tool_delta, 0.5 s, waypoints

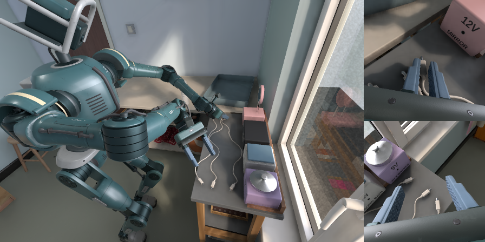R 33 469 406, 43 67 -60, -82 1 -58, 70. L 206 598 826, 70 66 27, 37 -1 -93, 15. Base. Camera 620, -6 59 80, 100 10 0

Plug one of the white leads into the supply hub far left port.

R500500500 L500500500500500500492 B500500500
